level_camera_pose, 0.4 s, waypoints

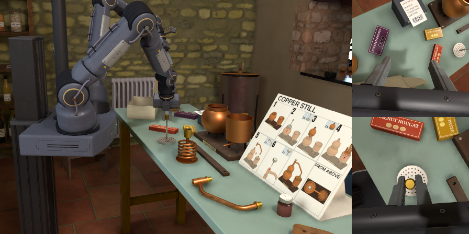R -26 431 1519, 3 90 44, 100 0 -6, 16. L -29 231 1893, 39 87 -29, -24 -20 -95, 66. Base. Camera 546, 1 27 96, 100 -3 0
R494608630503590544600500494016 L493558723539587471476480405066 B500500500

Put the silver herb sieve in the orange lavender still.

R494601630503590544600500494000 L498570746531594486494488401066
